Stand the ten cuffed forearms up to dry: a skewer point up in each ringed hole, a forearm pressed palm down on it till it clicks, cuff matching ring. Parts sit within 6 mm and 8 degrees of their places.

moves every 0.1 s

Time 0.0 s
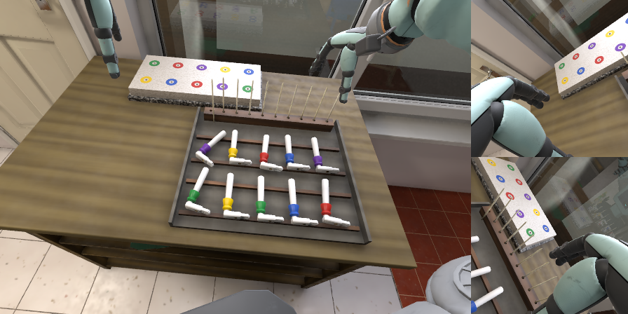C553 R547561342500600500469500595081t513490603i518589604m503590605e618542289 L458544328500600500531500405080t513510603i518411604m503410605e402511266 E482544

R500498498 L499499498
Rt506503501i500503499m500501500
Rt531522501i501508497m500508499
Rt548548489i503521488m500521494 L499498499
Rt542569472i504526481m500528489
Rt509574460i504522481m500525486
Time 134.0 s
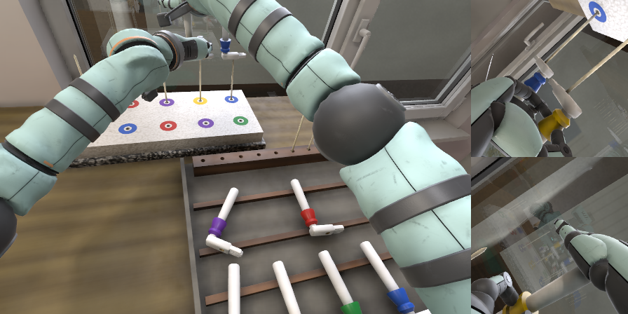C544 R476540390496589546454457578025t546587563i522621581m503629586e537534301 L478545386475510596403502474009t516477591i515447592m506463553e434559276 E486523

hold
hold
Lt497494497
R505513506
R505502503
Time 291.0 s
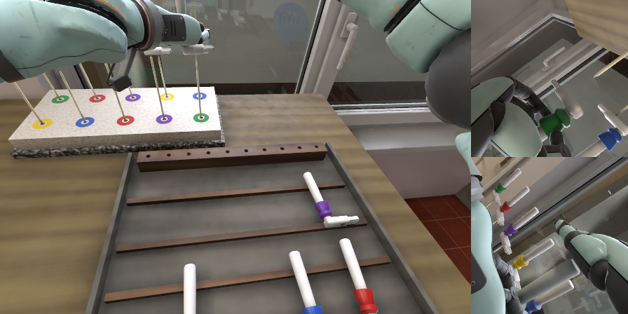C545 R477524365479593532423465554025t546587563i522621581m503629586e555516293 L477534365486525596401500485010t515477591i515446591m506462553e407526270 E491523

R499506499 L500502498500500501500
R496515500 L499506497499499502500
R495523500 L499513497499499502500
R496526499 L499519498499499502500
R497521499 L500515498
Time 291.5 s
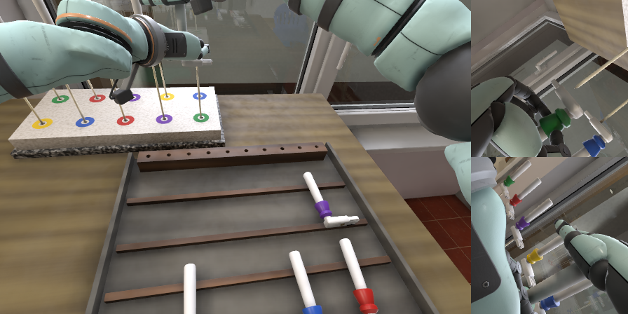C545 R475534366480593532423465554025t546587563i522621581m503629586e556521294 L477540364484525595401497484010t515477591i515446591m506462553e407529271 E491523

R498514499 L501508498
R500510499 L501505498
R501510499 L501504499
R501512501 L501502500t499493496i502509497
R501514503 L501499501
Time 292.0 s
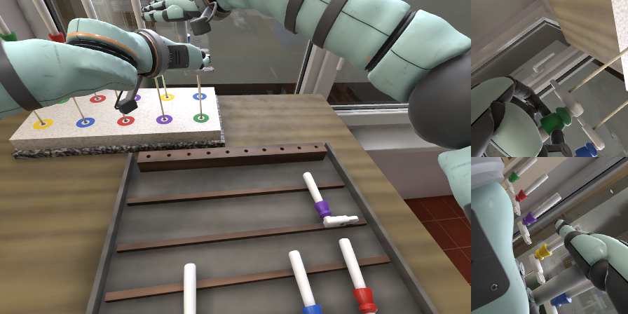C545 R474540367479592532423464553025t546587563i522621581m503629586e557524296 L477544365484525595401497484010t516476590i515446592m506462553e406533272 E491523

R501516505 L501499503
R502519507 L501499504
R502519507
R502519506
hold
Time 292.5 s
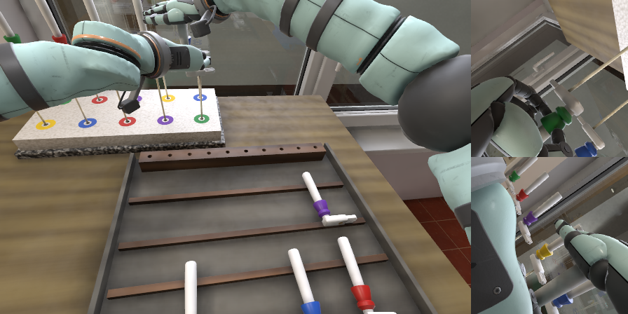C545 R473541369479593531423465554025t546587563i522621581m503629586e555526297 L477545367484525595401497484010t516476590i516446592m506462553e408534274 E491523

hold
R504507503
R506496500 L501499502
R508485496e509490498 L500499500
R510474492 L498499498500500499500
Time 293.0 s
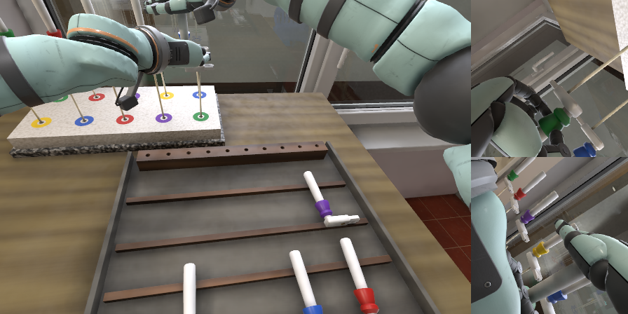C545 R476536366480593531423466554025t546587563i522621581m503629586e556522294 L477543365484526595401497484009t514476590i515446592m506462553e407532271 E491523

R507468492502499501500 L498499495500500498500
R503471494 L498500494500500498500
R500484497
hold
hold
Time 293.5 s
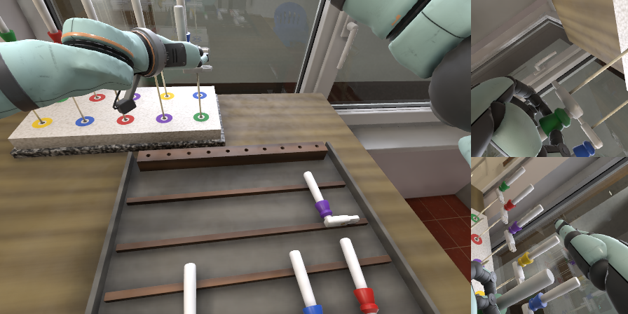C545 R477527365479593532423465553025t546587563i522621581m503629586e557517293 L476544365484526595401500484009t514476590i515446592m506462553e406533271 E491523

hold
hold
L500500499
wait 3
L500500499501504500500
L499500499502507500500
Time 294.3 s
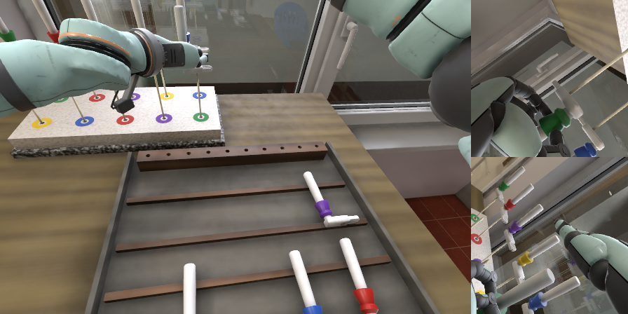C545 R477527365479593532423465553025t546587563i522621581m503629586e557517293 L476544365488525596401500488009t514476590i515446592m506462553e405533271 E491523

L499500499501505500500
hold
hold
R510497491498498500500 L501499498t500495498i501507496
R519494483497495499500 L500499497t500498499i500503499
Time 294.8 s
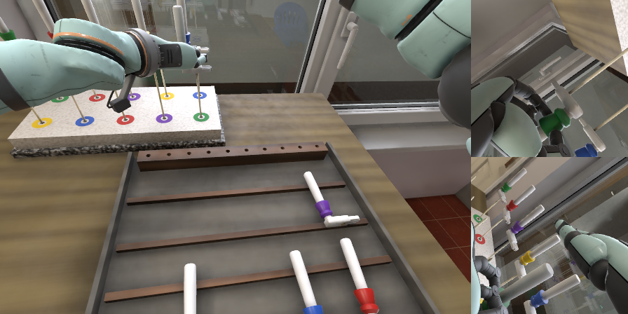C545 R480526363479593530422466552025t546587563i522621581m503629586e559517293 L476544364491525597400500491009t514476590i515446592m506462553e404533270 E491523

R527491477496492499500 Lt500501500i500499500
R532489473494491499500 L500498498t500502500i500499500
R534489470493490499500 L499498498t500503500i500499500
R534489470493490498500 L498499498t500503500i500498500
R531489473494491498500e524498493 L500499493t499505500i499494499m500500501
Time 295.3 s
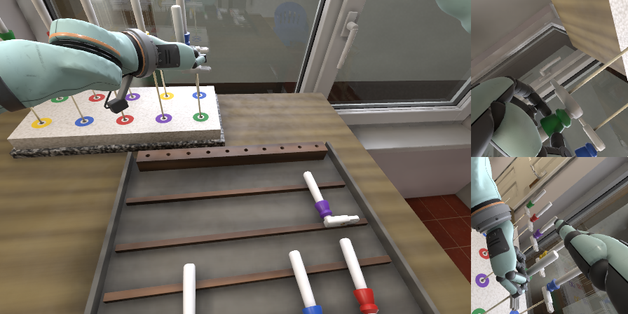C545 R497521348477596516413472541025t546587563i522621581m503629586e577517290 L475544364491525597400500491015t514480590i515443593m506462553e403532269 E491523

R527491476495492499500e519499494 L502498487t500503500i499494499m500501504
R521492480495493499500e513501496 L501498480t500502500i499496499m500502506
R516494485496495499500e507500497 L502500474499500500500i499499499m500501506e496503498
R508496491498497499500 L508501467492500499500i500501500m500500505e494492495
L515502462485500498500i500501500
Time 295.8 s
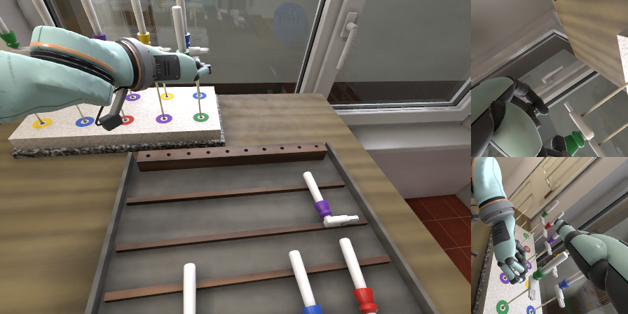C545 R506519340478597509409476534025t546587563i522621581m503629586e585516287 L479544350491532594400500491019t514482590i514438591m506464561e399532266 E491523

L525503463481500498500
L532503466481499498500m500500501
L536505469481499498500
L537506472481500498500
L537507475481500498500
